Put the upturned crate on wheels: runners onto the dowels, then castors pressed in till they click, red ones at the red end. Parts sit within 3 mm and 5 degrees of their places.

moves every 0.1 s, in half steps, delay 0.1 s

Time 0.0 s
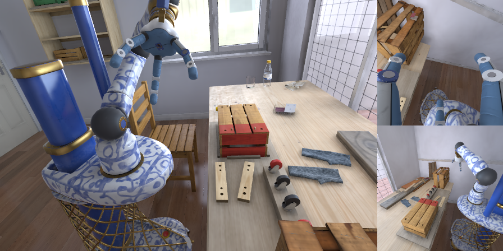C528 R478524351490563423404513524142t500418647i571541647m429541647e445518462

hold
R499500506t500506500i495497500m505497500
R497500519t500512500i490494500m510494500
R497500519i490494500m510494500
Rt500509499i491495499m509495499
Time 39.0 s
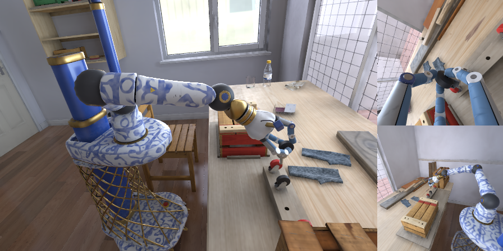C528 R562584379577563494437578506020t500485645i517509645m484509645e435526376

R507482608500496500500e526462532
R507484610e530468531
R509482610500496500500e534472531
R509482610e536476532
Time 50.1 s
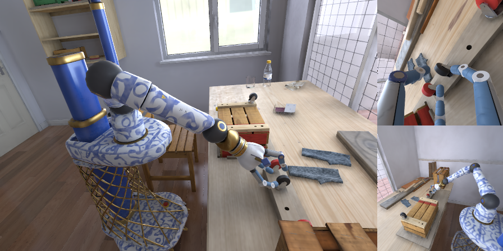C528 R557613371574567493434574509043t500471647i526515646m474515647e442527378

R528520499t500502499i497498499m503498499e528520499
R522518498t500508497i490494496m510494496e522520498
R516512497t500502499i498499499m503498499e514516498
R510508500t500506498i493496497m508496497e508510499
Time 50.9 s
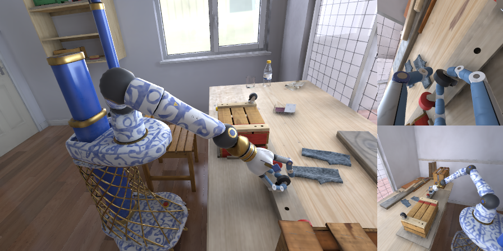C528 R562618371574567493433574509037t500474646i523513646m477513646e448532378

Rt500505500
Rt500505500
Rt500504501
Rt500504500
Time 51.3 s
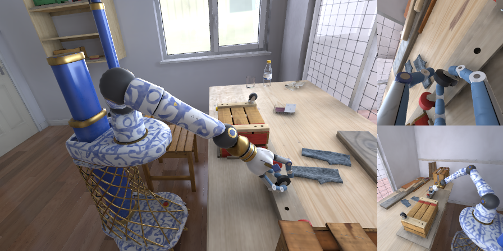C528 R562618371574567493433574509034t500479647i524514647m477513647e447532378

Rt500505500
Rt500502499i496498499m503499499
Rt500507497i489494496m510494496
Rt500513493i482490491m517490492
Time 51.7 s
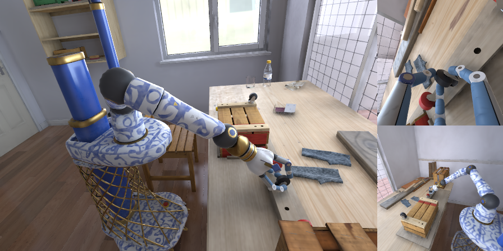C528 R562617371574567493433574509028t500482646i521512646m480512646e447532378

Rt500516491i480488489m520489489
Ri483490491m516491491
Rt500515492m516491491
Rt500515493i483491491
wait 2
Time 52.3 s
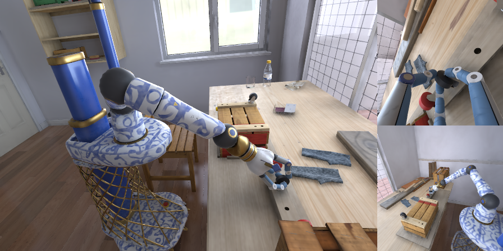C528 R562617371574567493433574509020t500485645i517510644m484509644e448532378

R498490500
R498476500
R498454500e514440542
R500436500e497448531
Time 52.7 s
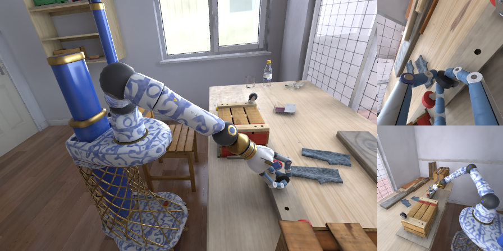C528 R562613371574567493433574509019t500486645i517511645m484509644e449525382

R502414500e463480496
R499402504500498500500
R494402523500496500500t500513493i483489490m517491491
R491410550500494500500
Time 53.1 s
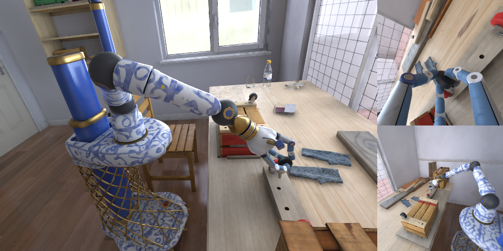C528 R561593373574567493433574508019t500486645i517511645m484509644e440520382

R485428574500494500500
R480452591502494500500
R479470601502494500500
R478480605500494500500
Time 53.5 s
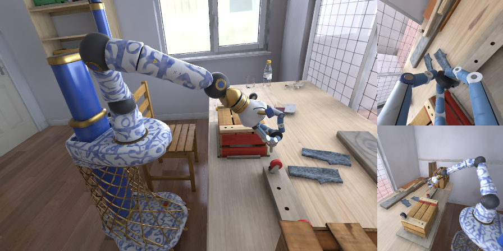C528 R558582391574567497433574505019t500486645i517510645m484510644e437507392

R477486608500494500500
R475490610500494502500
R476492606500494502500
R477494608500492502500
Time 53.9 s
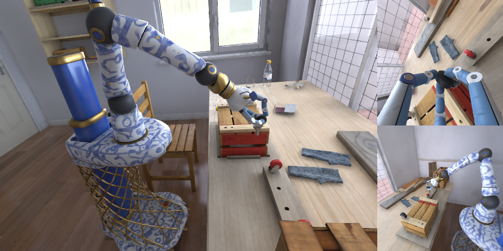C528 R553579415574567499433574502019t500486645i517510645m484510644e438493414

R477494608500492502500
R477494608500494500500e497466618
R477494608500494500500e491476611
R478490603500494500500e484484582
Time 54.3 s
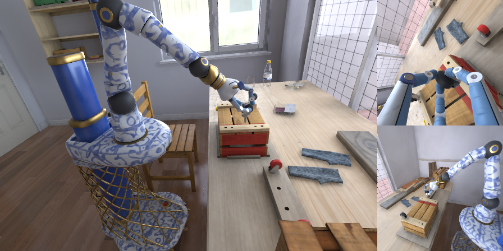C528 R548577438574567503433574499019t500486645i517510645m484510644e437486438

R482494580500494502500e485492551
R487498561e490496532
R489500551500496500500e493498528
R491498550500496500500e492498526
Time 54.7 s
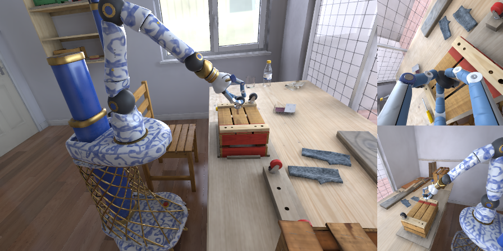C528 R544576452573568505432574497019t500486645i517510645m484510644e434484447

R490498546e492498524
R491498538500498500500e491498520
R492496534e493498518
R493496530500498500500e493500518
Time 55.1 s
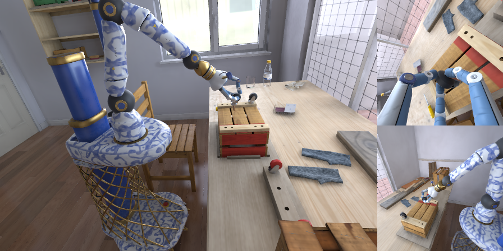C528 R542576461573568506432574496019t500486645i517510645m484510644e432484451

R495498531e493500519
R495496529e494502521
R493496532500498500500e492500522
R491498538
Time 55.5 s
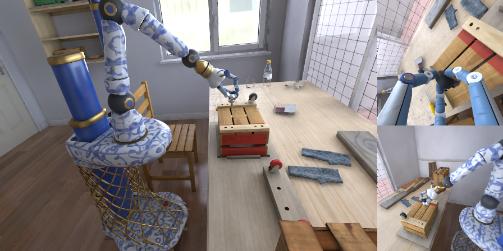C528 R541575467573568508432574495019t500486645i517510645m484510644e430484455

R487498555500498500500
R484494572500496500500
R484496580
R483500584500496500500
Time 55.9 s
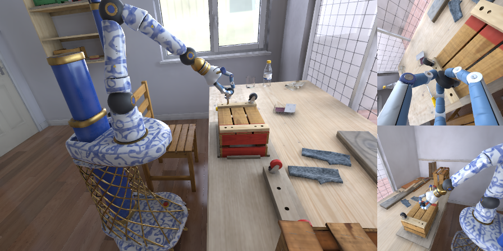C528 R538575481573568509432573494019t500486645i517510645m484510644e427485465

R482508582
R484516570500496500500
R488520549
R492524526
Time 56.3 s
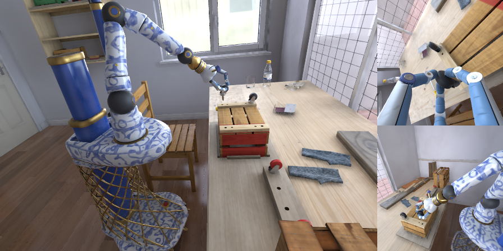C528 R535578496573568510432573492019t500486645i517510645m484510644e425488476

R495520509
hold
R500502500
hold
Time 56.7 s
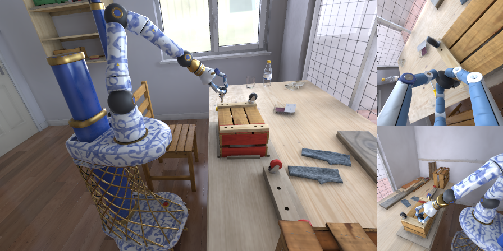C528 R534581497573568511432573492019t500486645i517510645m484510644e425489478

hold
R502506502500500502500
R506512501501500504500
R504514501
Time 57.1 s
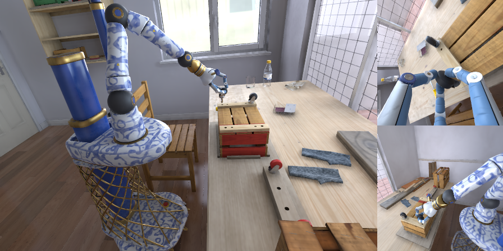C528 R535582498572569511431572492019t500486645i517510645m484510644e427489478

R500512500
R498512500
R500510500i482491491m517490491
R500506500
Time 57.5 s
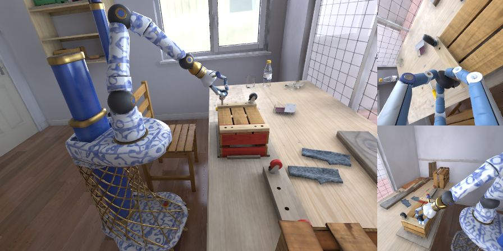C528 R535585498571569511431572492019t500486645i517510645m484510644e429489479

R500502498
hold
hold
R500510500t500516491i478487486m522488486
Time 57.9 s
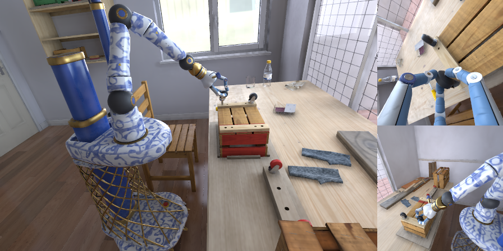C528 R535585498571569511431572492019t500486645i517510645m484509644e429489479

R500522500t500527482i465480472m534481472
R500526500t500533475i460477462m539478462
R500524500m539478462
R498522500
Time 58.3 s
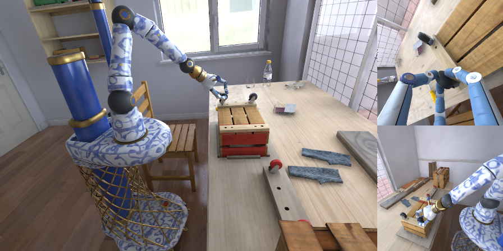C528 R535590498571569511431572492017t500488644i517510644m485509644e432491482

R498522500t500531476
R498522500
R498528498e511512516
R498528498t500535474i461480464m538480465e511512516
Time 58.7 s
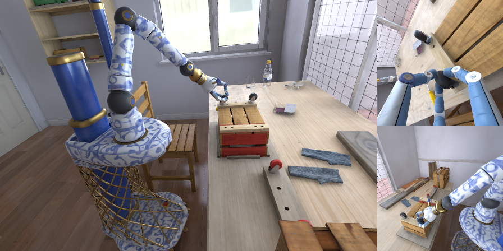C528 R535593498572568511432573492018t500484645i517506643m485505643e433492484

R500530500e513512516
R500530500499500504500e512510512
R500526500
R502514500
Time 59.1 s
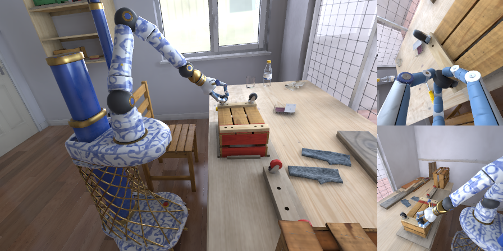C528 R535593498573568512433573493018t500482646i517503643m485503642e433493485

R504502499
R502496500
R502490500
hold
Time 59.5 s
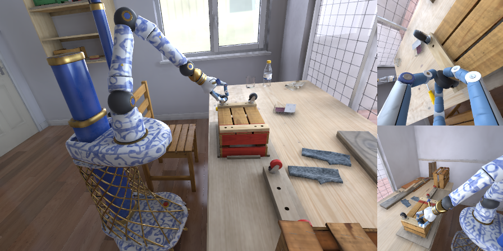C528 R535592498571569511431572492017t500486645i517507644m485507644e432492483

Rt500533475i460479462m538479462
hold
hold
R500500500
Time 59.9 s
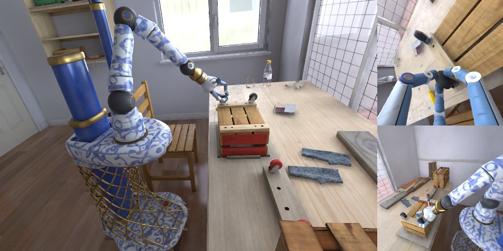C528 R535592498571570511431572492017t500486644i517507644m485507644e432492483

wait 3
Rt500528481i464481469m535481469
Rt500513493i483491490m517491490
Rt500499500i500500501m500500501
Rt500499500i501500500m499500500
Rt500499500i501500500m499500500
Rt500499499i501501499m499501499
R500500500t500497500i502502500m498502500
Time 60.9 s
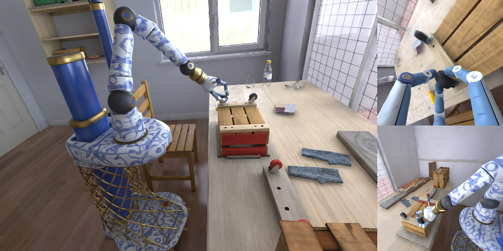C528 R535592498571569511431572492023t500483645i520508644m482508644e433492483

Rt500497500i502502500m498502500
Rt500498500
Rt500496501
R498498498t500495501i501502501m498502501
R487480498t500489502i506505502m493506502
R477456494t500489501i507506502m492506502
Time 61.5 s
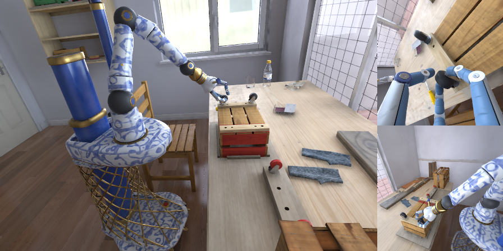C528 R535592497571569511431572492031t500477646i522511645m480510645e431491482

R472448466500502500500m493505501
R476454431500504498500
R487474405500504498500
R499494392500504500500i501501500
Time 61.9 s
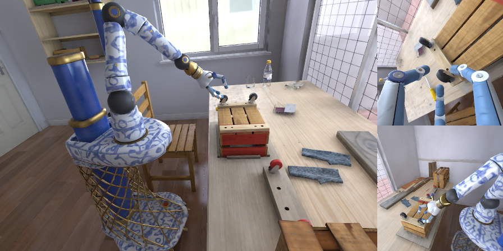C528 R529582488572569510432573493049t500467646i528516647m472516646e423486469

R508504387500504500500e514490441
R510510386500506498500e518494452
R510512397498506498500e521496460
R511510403498506498500e523498469
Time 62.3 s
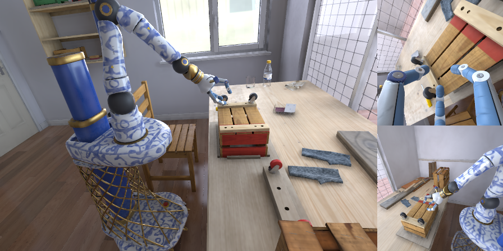C528 R531583464573568508432573495050t500467646i529516647m472516646e427484457

R511510403e525502493
R512512398500504498500
R513514390500506498500
R512514386500506500500
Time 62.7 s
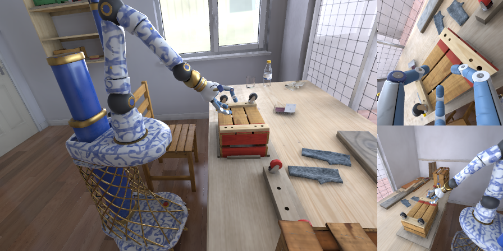C528 R533585443574567506433574497050t500467646i529516647m472516646e435485458

R512514386498506500500
R513514388498506498500
R513514388500506498500e590536506
R510512386500506498500e590540490
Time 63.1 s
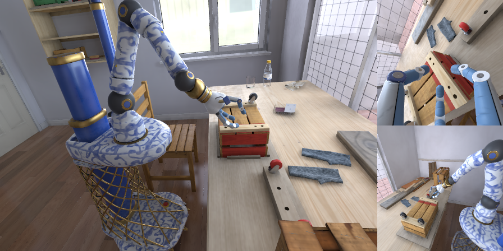C528 R536588419574567503433574499050t500467646i529516647m472516646e452491461

R512512386500506498500e585542473
R513512388500506498500e576542460
R512512386498506498500e570544451
R511512390498506498500e561544444
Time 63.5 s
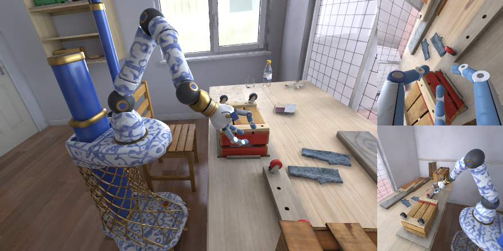C528 R539591394575566500434575502050t500467646i529516647m472516646e470501453

R513512390500506498500e556546437
R513512388500506498500e549548432
R513512390499506496500e540550430
R513512390499506496500
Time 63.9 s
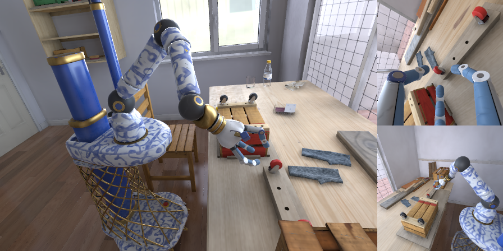C528 R541594370575566498434575505050t500467646i529516647m472516646e480511438

R515516392498506498500
R517520391498506498500
R521528399
R522538409497506496500
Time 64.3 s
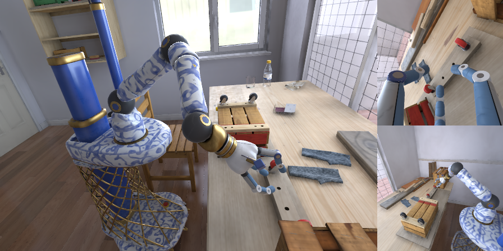C528 R544598347576565495435576507050t500467646i529516647m472516646e485524420

R526544428
R526546451498504498500
R523544469
R518536489
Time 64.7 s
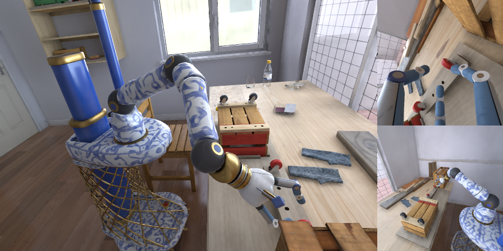C528 R549608333576564493436576508050t500467646i529516647m472516646e486536410

R512522498
R506508499
hold
hold
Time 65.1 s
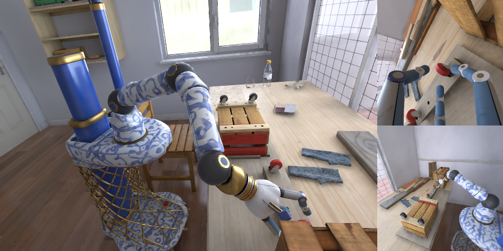C528 R551612331576564492436577508050t500467646i529516647m472516646e487538409

hold
hold
R512510500t500505500i495498500m504498500
R524520498
R528524497i496497500
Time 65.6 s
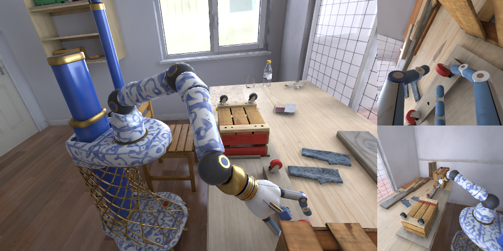C528 R553614332576564492436577508046t500470646i527516647m473515646e487541408

R524520498i497498499m502499499
R518514499500502498500t500508498i490494497m509495497
R512510500t500501500i498499500m502499500
R506506499t500507498i491495497m508495498
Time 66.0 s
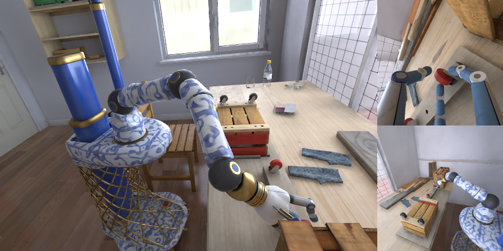C528 R558618331577564492437577508032t500476646i520512645m479512645e488544407

Rt500497501i504502501m497502502
Rt500497501
Rt500500502i503502502m497502502
Rt500504501i502501501
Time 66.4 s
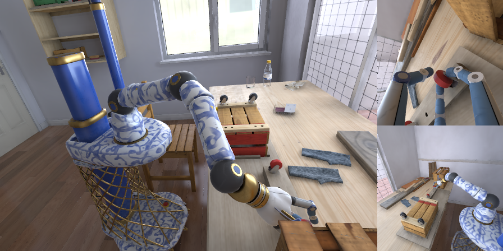C528 R558618331577564492437577508035t500474646i521512646m478513646e488545407

Rt500505500
Rt500506500
Rt500506500
Rt500506500
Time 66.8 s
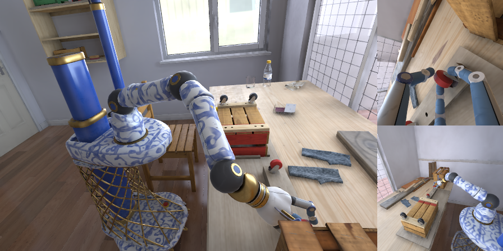C528 R558618331577563492437577508032t500480647i522513647m478513647e488545407

Rt500502499i499499500m502499499
Rt500505497i493496497m508495497
Rt500510494i486492494m515491493
Rt500516491i480489489m520488489
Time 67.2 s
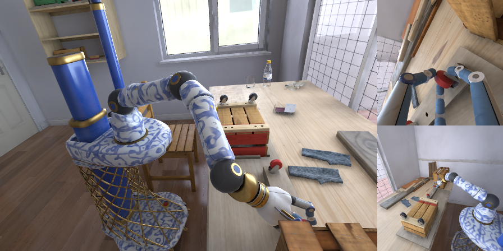C528 R558618331577563492437577508024t500484646i519511645m481511646e488545407

Rm518490490
Rt500515492i483491491
Rt500515493
hold
hold
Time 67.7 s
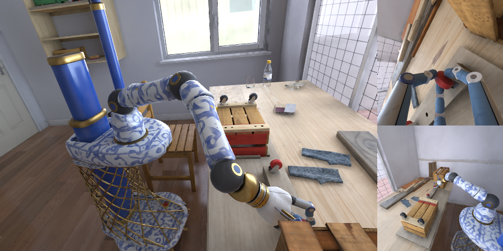C528 R558618331577563492437577508019t500485645i517509644m483509645e488545407

R498488500
R498474500
R500454500
R500438502m518489490
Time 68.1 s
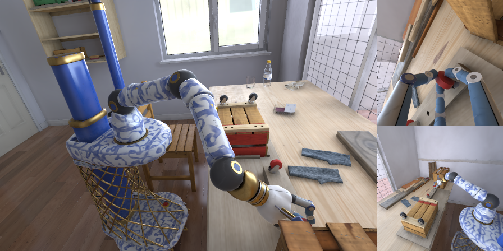C528 R558615331577563492437577508019t500486645i517510645m483510645e488542408

R500422514e499460527
R502414532
R505428560
R507444586
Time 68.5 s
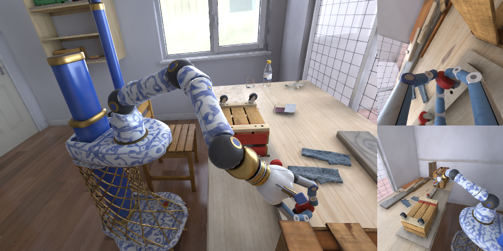C528 R558598335577563492437577508019t500486645i517510645m483510645e487531417

R508458600
R508468604
R509474606
R509476608
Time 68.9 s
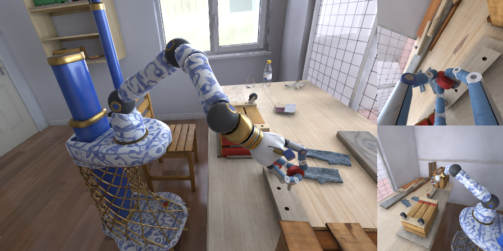C528 R560590357577563492437577508019t500486645i517510645m483510645e485518435

R509476606e478458581
R509476606
R509476608
R507476608
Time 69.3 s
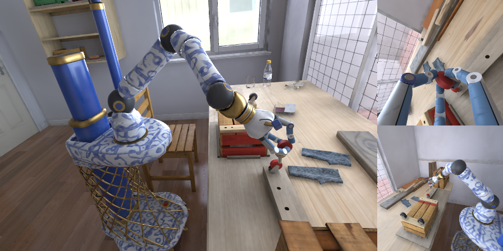C528 R562585380577564492437577508019t500486645i517510645m483510645e479508452

R509476606
R509476606e454472559
R509478606500498502500
R508480604
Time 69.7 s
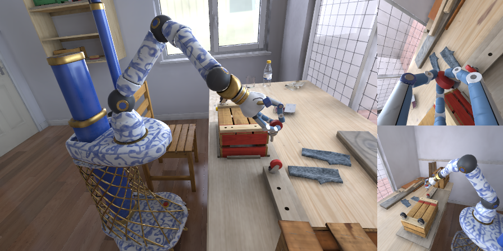C528 R564580403576564492437577508019t500486645i517510645m483510645e468502465

R508484600
R509490594
R507500576
R505508562e487502529
